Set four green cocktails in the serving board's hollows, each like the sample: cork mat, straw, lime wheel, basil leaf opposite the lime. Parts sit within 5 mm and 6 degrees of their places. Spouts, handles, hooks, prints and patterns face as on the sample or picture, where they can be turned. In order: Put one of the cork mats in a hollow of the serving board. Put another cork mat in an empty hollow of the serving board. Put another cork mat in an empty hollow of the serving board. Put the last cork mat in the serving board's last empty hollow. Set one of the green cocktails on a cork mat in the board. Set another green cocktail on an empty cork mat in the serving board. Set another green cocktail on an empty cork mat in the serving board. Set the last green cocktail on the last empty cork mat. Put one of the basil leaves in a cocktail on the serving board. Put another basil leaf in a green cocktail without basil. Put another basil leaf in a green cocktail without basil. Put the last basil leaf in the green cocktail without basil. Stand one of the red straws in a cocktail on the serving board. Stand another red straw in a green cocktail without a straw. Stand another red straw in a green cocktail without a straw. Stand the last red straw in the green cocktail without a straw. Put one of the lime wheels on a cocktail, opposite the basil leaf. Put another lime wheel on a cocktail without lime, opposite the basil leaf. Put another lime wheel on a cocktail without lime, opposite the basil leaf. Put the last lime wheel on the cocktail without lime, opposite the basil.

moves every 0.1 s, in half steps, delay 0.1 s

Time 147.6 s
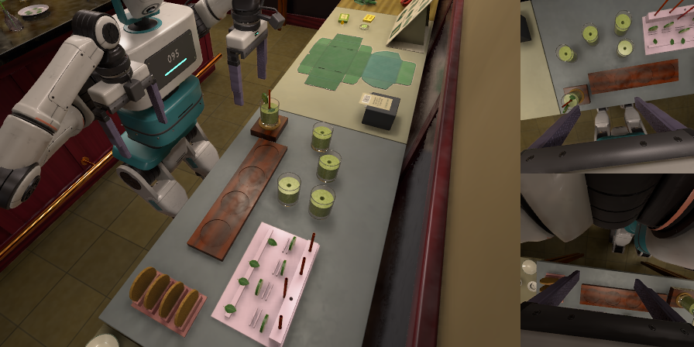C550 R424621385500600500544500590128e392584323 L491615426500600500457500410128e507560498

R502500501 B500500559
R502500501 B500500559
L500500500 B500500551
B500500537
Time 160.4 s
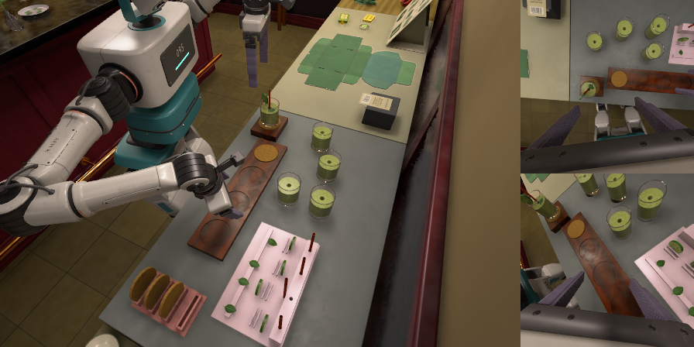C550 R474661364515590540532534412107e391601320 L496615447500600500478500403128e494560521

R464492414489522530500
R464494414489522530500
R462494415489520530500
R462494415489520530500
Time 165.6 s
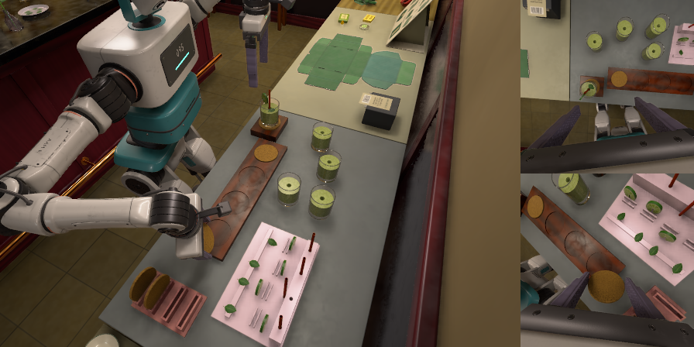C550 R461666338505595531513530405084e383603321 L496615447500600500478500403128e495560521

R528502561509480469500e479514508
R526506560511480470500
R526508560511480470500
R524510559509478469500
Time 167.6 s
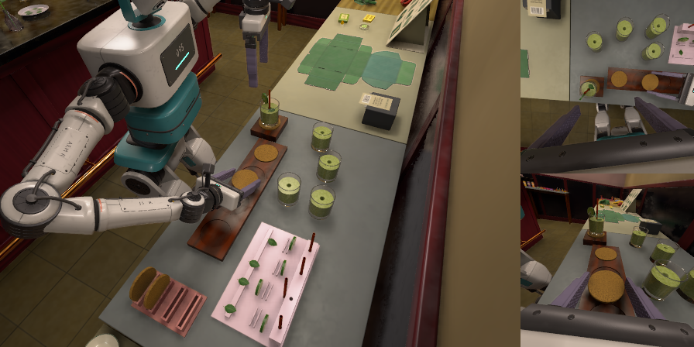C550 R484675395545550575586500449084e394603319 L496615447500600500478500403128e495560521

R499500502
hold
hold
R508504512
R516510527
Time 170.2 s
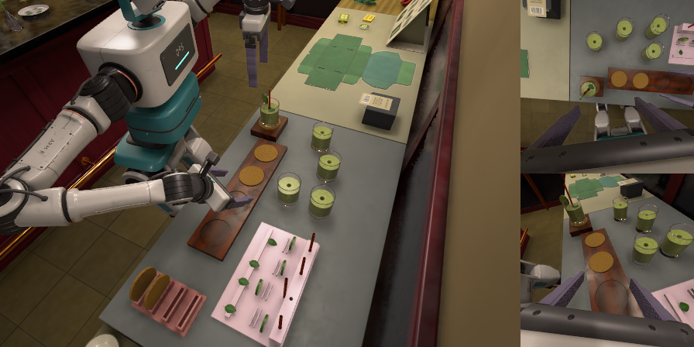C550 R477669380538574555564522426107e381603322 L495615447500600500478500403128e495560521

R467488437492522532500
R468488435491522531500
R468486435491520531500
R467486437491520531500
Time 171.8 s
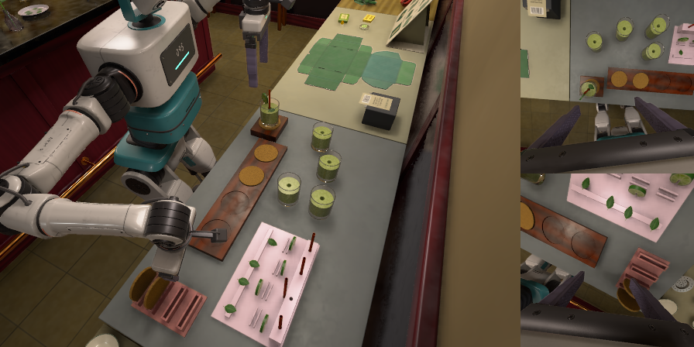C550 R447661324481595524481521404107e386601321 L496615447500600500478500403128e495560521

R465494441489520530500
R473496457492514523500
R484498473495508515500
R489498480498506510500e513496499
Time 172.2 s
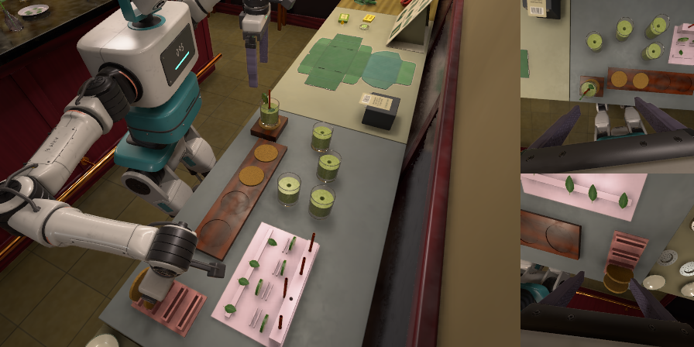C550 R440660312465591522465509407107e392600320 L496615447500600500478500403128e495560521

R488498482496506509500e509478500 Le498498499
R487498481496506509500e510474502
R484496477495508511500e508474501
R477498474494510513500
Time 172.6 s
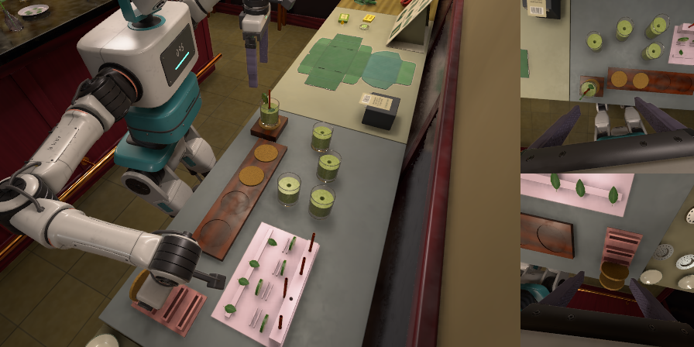C550 R437660308459588522460505408107e394598319 L496615447500600500478500403128e494560521

R479504484496506509500
R486508496
R493506501
hold
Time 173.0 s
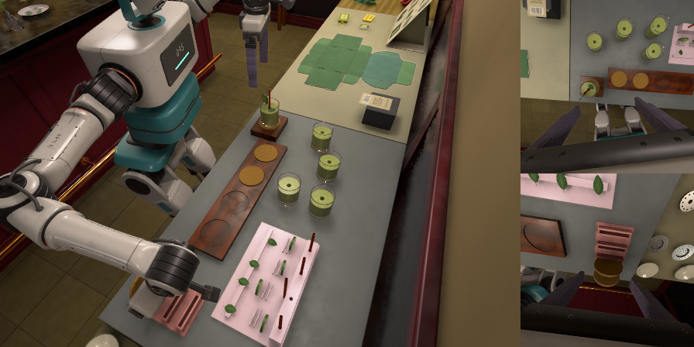C550 R434660306455587522457500410107e395596319 L496615447500600500478500403128e494560521

hold
hold
R500516500
R500536500
R500558500
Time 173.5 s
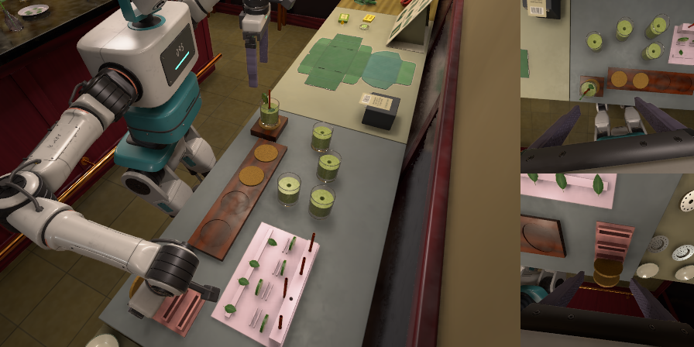C550 R434662306455587522457500410107e395597319 L495615447500600500478500403128e494560521

R500568500e512508497
R500558500e510510498
R500540500e504512500 Le502502501
R500520500
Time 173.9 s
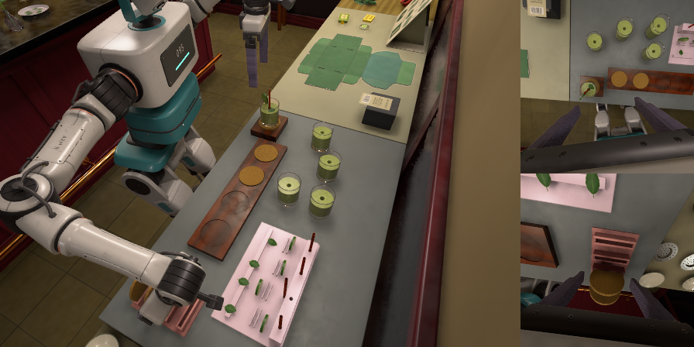C550 R433675306455586522457500410107e397598319 L496615447500600500478500403128e494560521

hold
hold
R500500500500502500472
hold
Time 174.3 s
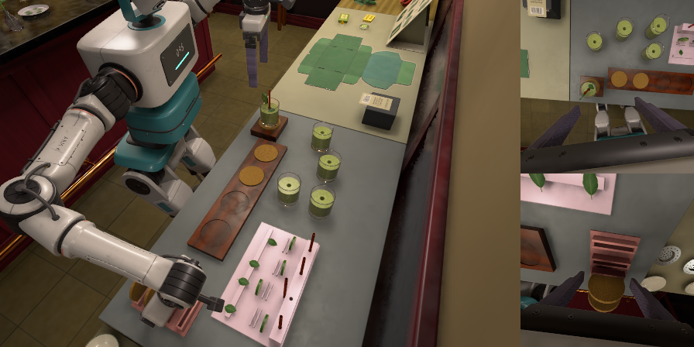C550 R433677306455587522457500410107e397599319 L496615447500600500478500403128e495560521

R500500500500500500500
hold
hold
hold
R500496500
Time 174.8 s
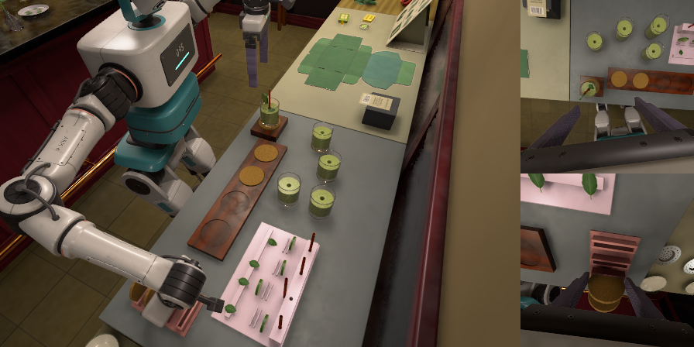C550 R433677306455587522456500410084e397599319 L496615447500600500478500403128e495560521

R500484500
R502468501
R504454506500498496500
R508448512501494492500
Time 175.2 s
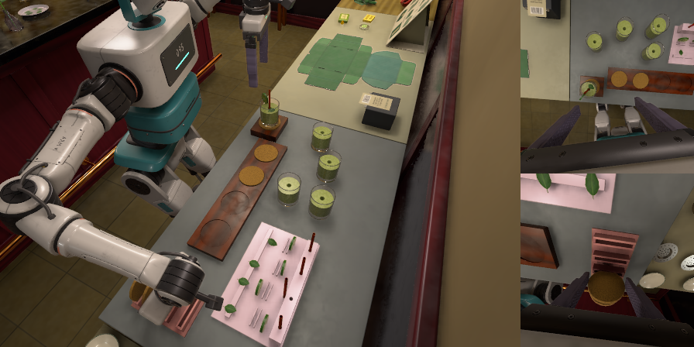C550 R434672306456587522456500410084e396599319 L496615447500600500478500403128e495560521

R514462524503488484500
R518480532504486476500
R522494538506484472500
R525502542508482468500
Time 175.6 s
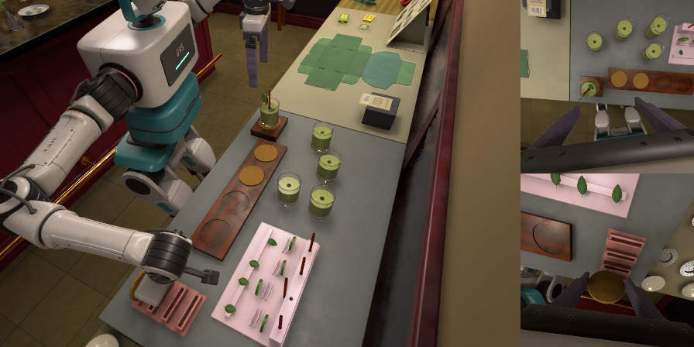C550 R437665311467592520465508407084e389601320 L496615447500600500478500403128e495560521

R527504543508482468500
R527502543506482468500
R527502543506482468500
R526502545506480468500
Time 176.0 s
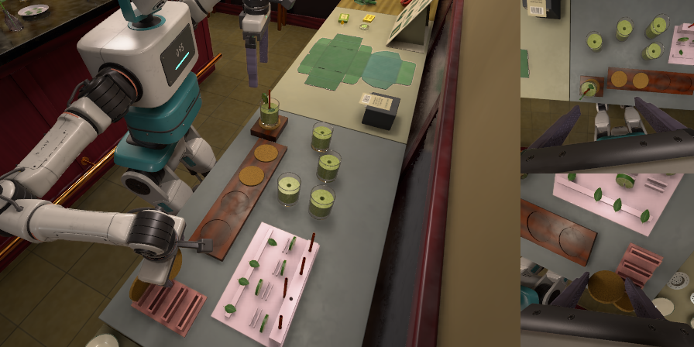C550 R442666320485597520480517404084e379606322 L496615447500600500478500403128e495560521

R526502545506480468500e459534519
R526502545508482468500e461534520
R526502545508482468500e464534521
R526502545506482468500
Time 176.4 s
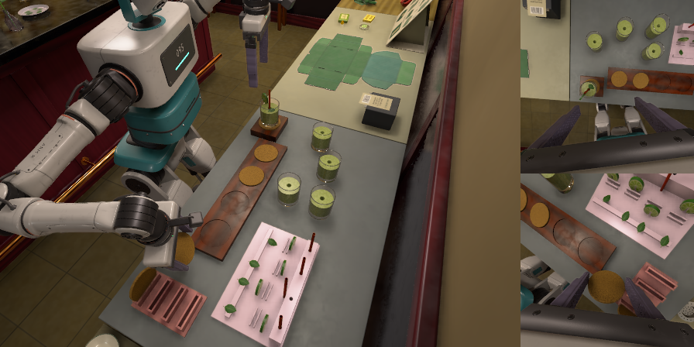C550 R448666329505597524499524403084e371612326 L496615447500600500478500403128e495560521

R526504545506482468500
R524506544506482468500
R524508544506480468500
R522510543506480468500e471538531
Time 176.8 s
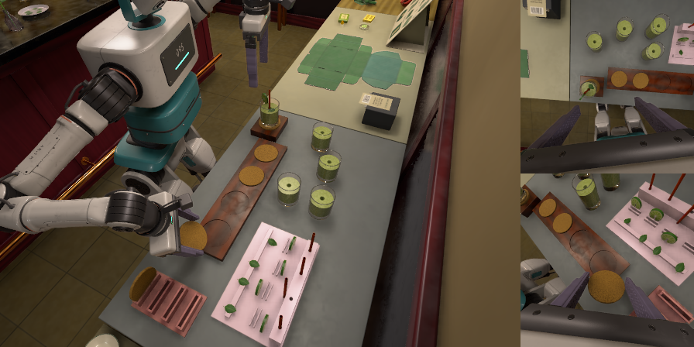C550 R454667340527591530522525406084e364619331 L496615447500600500478500403128e495560521

R522512543506482468500e474542532
R524510544506482468500e477538531
R522510545506482468500e479536532
R522510543506482468500e481536533
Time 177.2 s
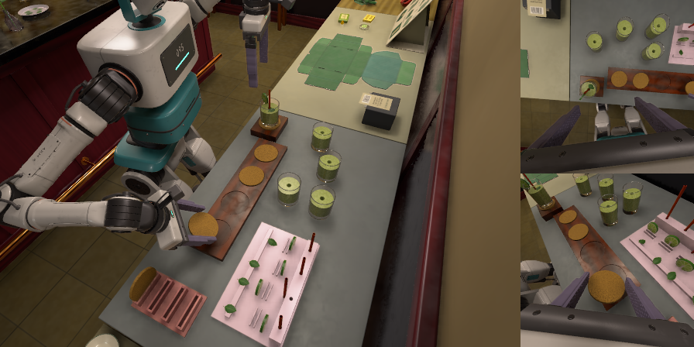C550 R459670350543581539541521411084e358627338 L496615447500600500478500403128e495560521

R522508543506482468500e485536533
R522508545506480468500e487520525
R519510546506480468500e485502515
R518510543506482468500e488494508
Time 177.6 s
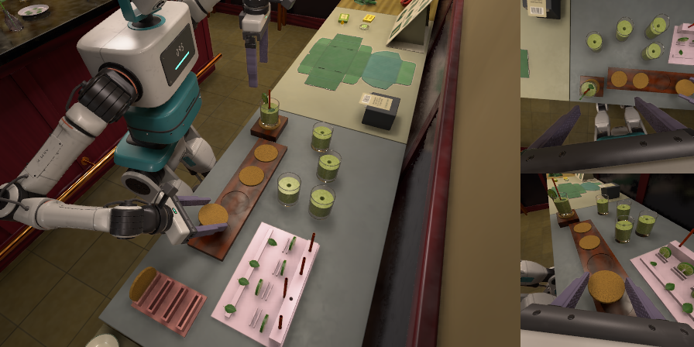C550 R464672360555567550558512419084e354633344 L495615447500600500478500403128e495560521

R519508541507484470500e497506507
R516508538505486474500e504512506
R514510528502490481500e507506499
R512510518500494489500e508498493
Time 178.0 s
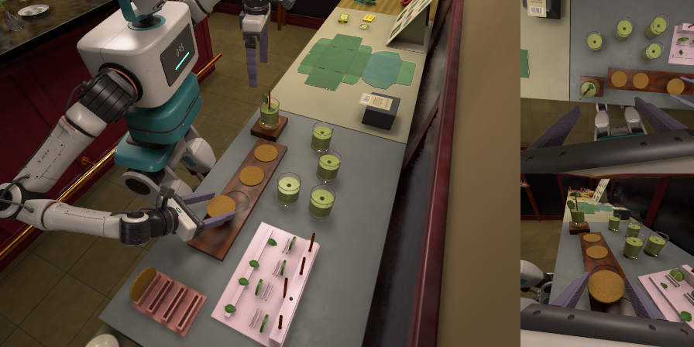C550 R468674369562552559568502427084e353634346 L496615447500600500478500403128e495560521

R508508512500496496500
R504506506
R502504501
hold
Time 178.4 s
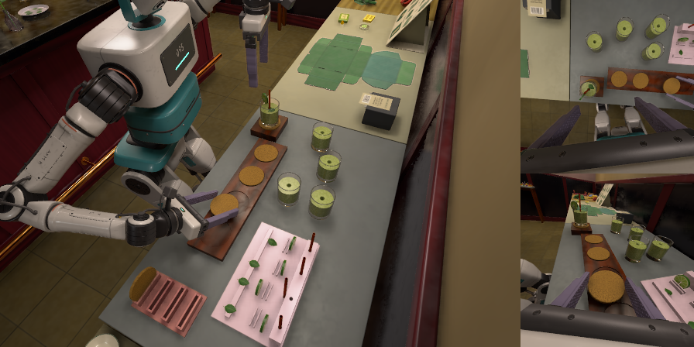C550 R469675371562550560570500429084e354634345 L496615447500600500478500403128e495560521

hold
hold
R510504511e508490486
R523506521e525434445
R531510529e550384413
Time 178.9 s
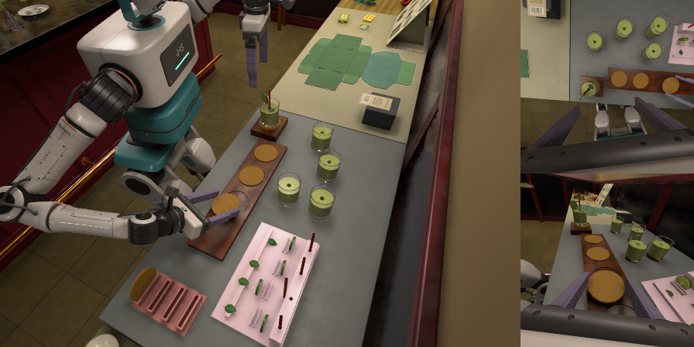C550 R471676372562550560570500428084e355633344 L495615447500600500478500403128e495560521

R530518531e568396421
R520518520e554440454
R508512506500502500514e529472480
R502506501e510490493
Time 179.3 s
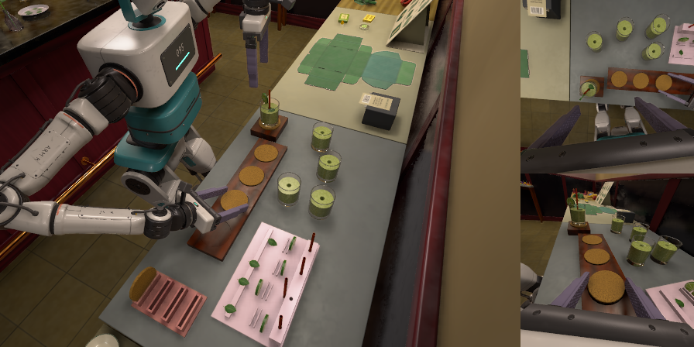C550 R476679377562550560570500428084e367613328 L496615447500600500478500403128e495560521

hold
hold
R500496500
R499486497e496490500
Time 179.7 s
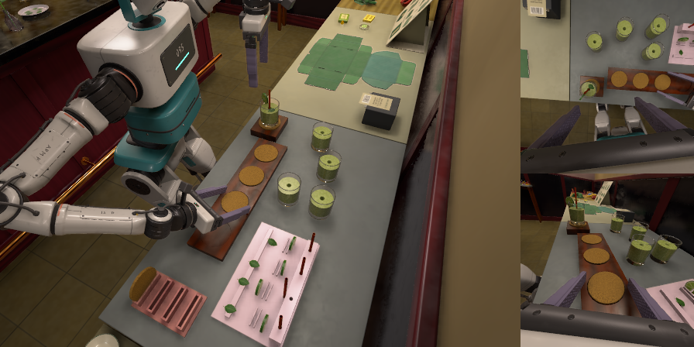C550 R476680377562550560570500428098e368612328 L496615447500600500478500403128e495560521

R496474494500502504500e491478500
R488466484499506513500e480472506
R480466471497512521500
R476476461497516527500
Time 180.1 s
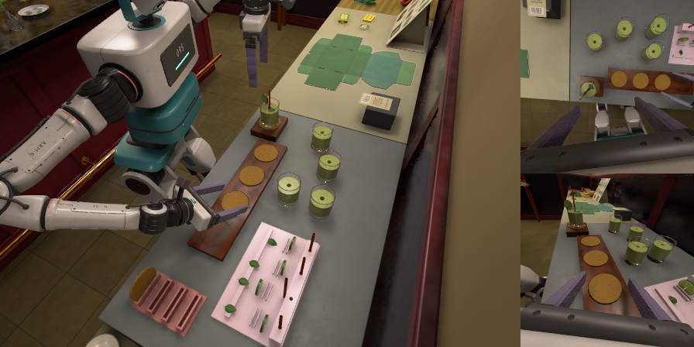C550 R474674375561555558567504426098e366608328 L496615447500600500478500403128e495560521

R472484455495518531509
R469488451494518532500
R467488452494520532500
R469486453496520533500
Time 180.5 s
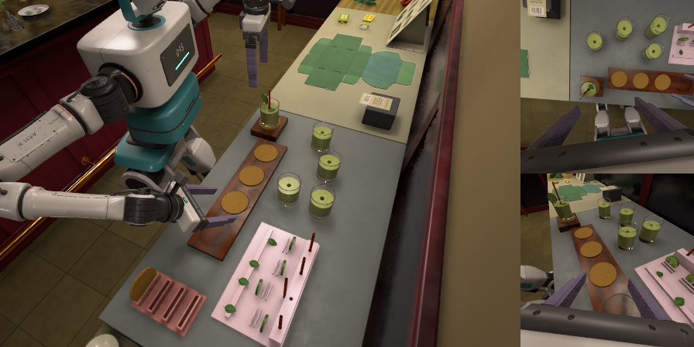C550 R469671366554568549556513418098e360602331 L496615447500600500478500403128e495560521

R469486453496518533500
R467488452494518532500e500494500
R467486452494520532500e505498498
R467484452494520532500
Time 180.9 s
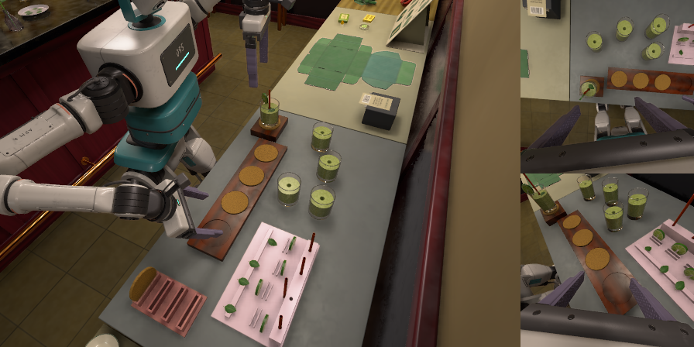C550 R461668355542582539539522411107e359599332 L496615447500600500478500403128e495560521

R466486454496518533500
R466488454495518535500
R464488453493520534500
R464490453494520532500
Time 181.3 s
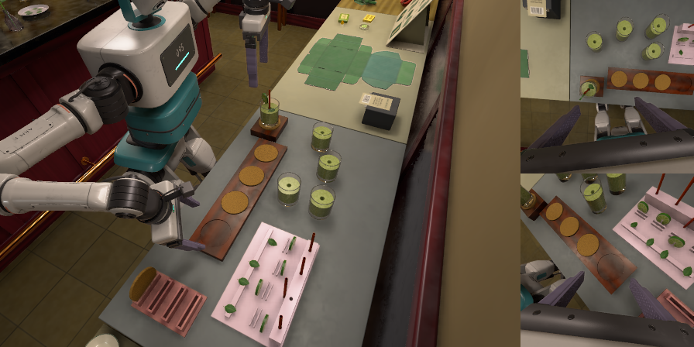C550 R453664344522593529517526405107e362598330 L496615447500600500478500403128e495560521

R462494452494518532500
R462496452494518532500
R462496452495518535500
R462494452495518535500
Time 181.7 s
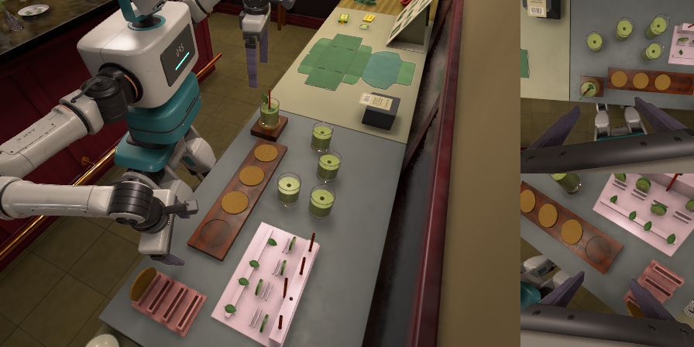C550 R445662333503597523496524403107e367596327 L496615447500600500478500403128e495560521

R462494452494518532500
R461494454494518532500
R461494454493518534500
R464492453493518534500
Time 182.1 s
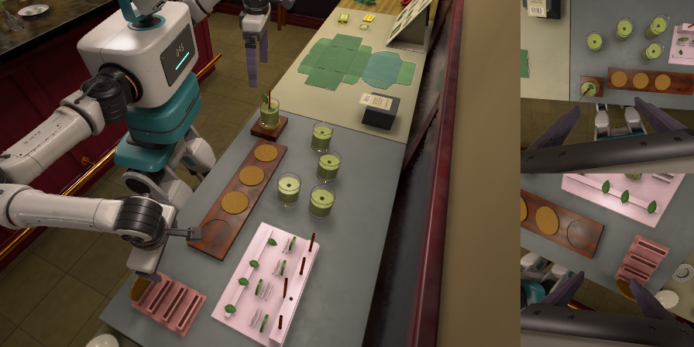C550 R436661323481596521477517404107e374597324 L495615447500600500478500403128e495560521

R465492456492518532500
R473496468495514522500
R482498481498508514500
R489498486498504510500
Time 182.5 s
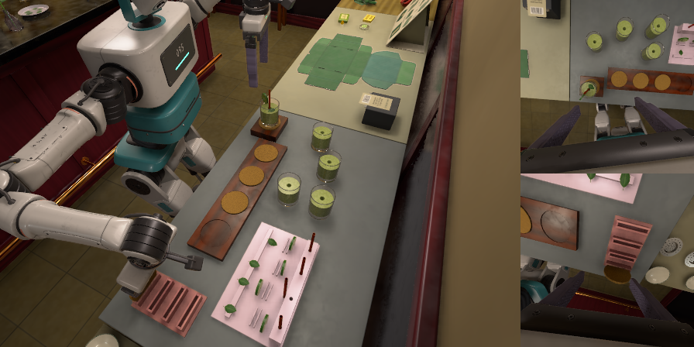C550 R429660315465591521463507407107e381598322 L496615447500600500478500403128e495560521

R489496486498504510500
R489496486498506510500e510492498 Le500500500
R490498489498506510500e509486500
R487504490498504510500e507486499 Le500496500
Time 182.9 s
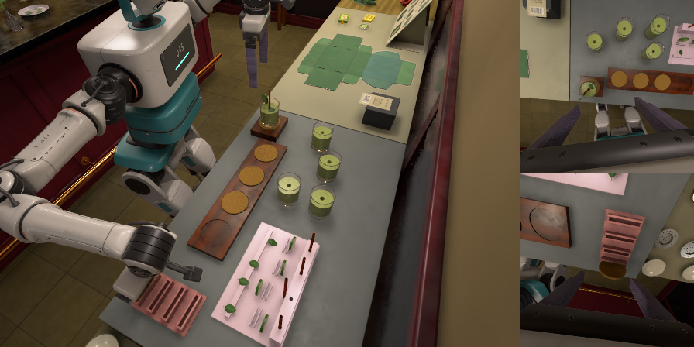C550 R427659312459589521459503409107e383598321 L496615447500600500478500403128e495560521

R484506491499504508500e506492501
R485506495499504506500e499494502
R489504500
R495504502
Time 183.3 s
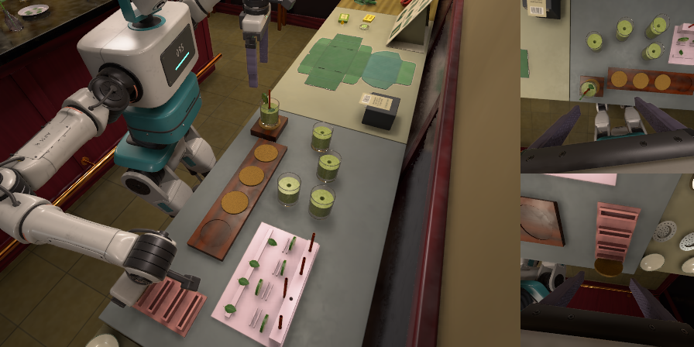C550 R424660310455587522456500410107e384596321 L496615447500600500478500403128e494560521

hold
hold
hold
R500516500
R501536498
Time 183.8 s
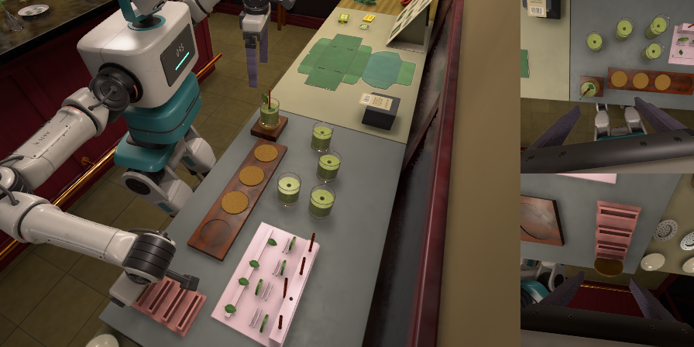C550 R424660311455587522456500410107e384595321 L496615447500600500478500403128e494560521

R501558498
R500570500
R499560502
R500540500
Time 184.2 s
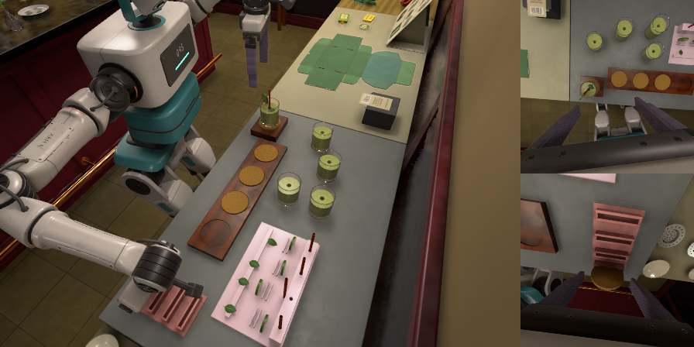C550 R424670310455586522456500410107e385597321 L496615447500600500478500403128e494560521

R500520500
hold
hold
R500498500500500500472
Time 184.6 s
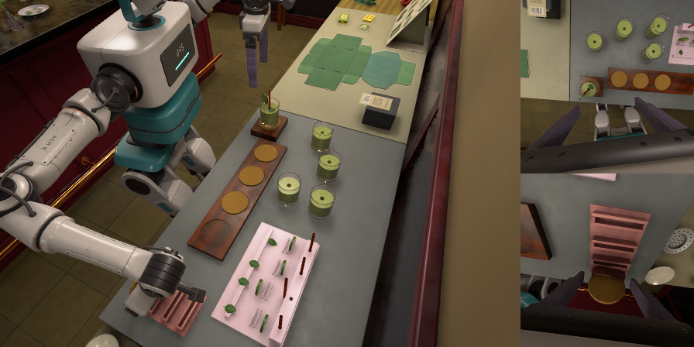C550 R424677310455586522456500410107e386599321 L496615447500600500478500403128e494560521

hold
hold
hold
hold
hold
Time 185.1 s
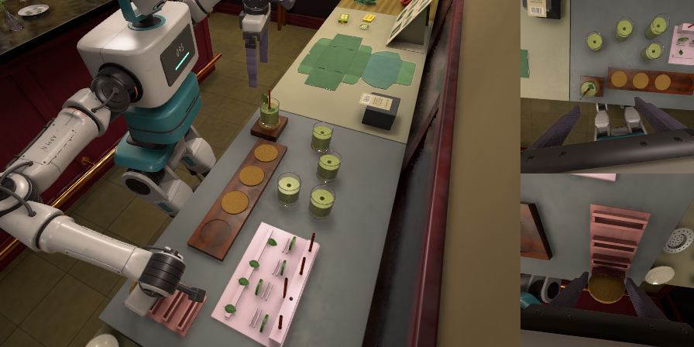C550 R424677310455586522456500410084e386598321 L496615447500600500478500403128e494560521

R500498500
R500484500
R500466500
R502446501499498497500
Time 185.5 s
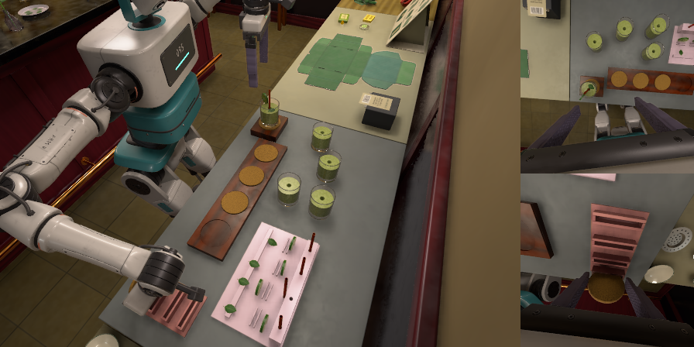C550 R424675310455586522456500410084e386598321 L496615447500600500478500403128e494560521

R505436504501496494500
R509446509501494487500
R513468515504490482500
R520490518505486474500
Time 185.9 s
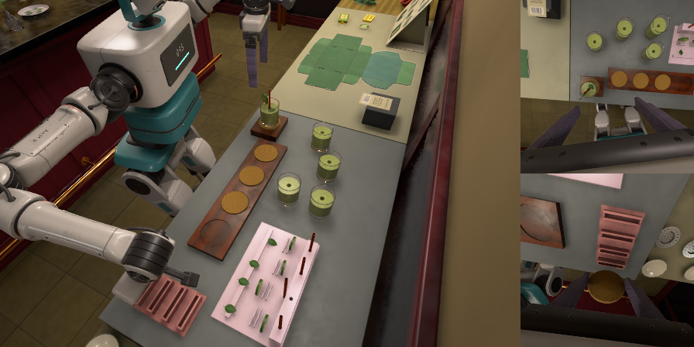C550 R425664311459589520459502409084e382593322 L496615447500600500478500403128e494560521

R523504521505484469500
R525508522504482467500
R525510522505482465500
R524510524505482465500e457480522
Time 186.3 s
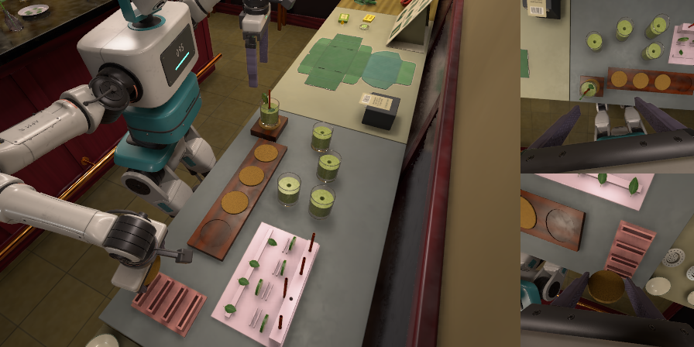C550 R430664316479596519475514404084e375586325 L496615447500600500478500403128e494560521

R524508524504482467500
R525506522504484467500
R523506521504484467500
R524506524504482467500
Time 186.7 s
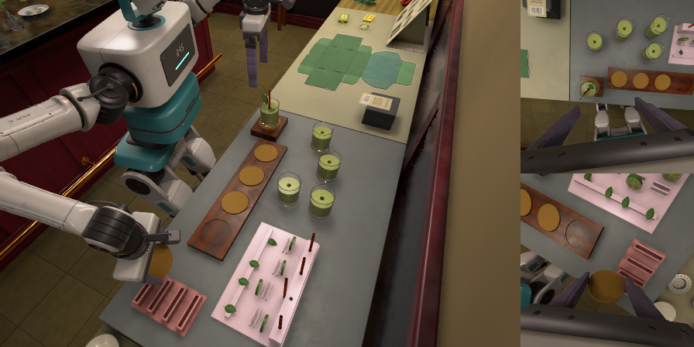C550 R436665321502598521492521403084e366582330 L496615447500600500478500403128e494560521

R524506524504482467500
R522508523504482467500
R522510523506482468500
R522510523506482468500
